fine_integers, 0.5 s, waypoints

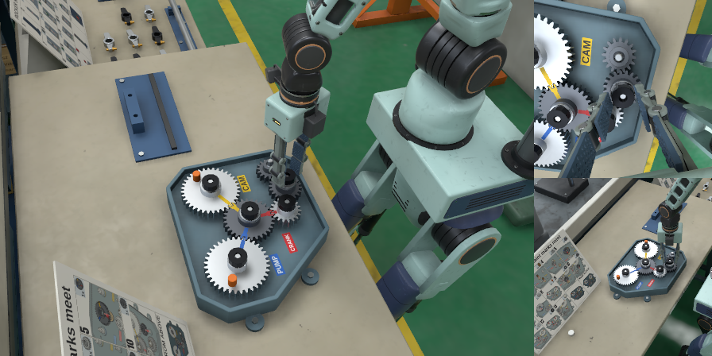R 299 -32 101, 0 0 -100, -91 -41 1, 36. Base. Camera 605 551 828, -27 -60 -75, -94 34 7
29857,-3186,10125,26372,-16974,-33,3608,0,0,0

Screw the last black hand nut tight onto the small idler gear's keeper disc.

29910,-3150,10124,26438,-16974,32,1935,16,-25,4
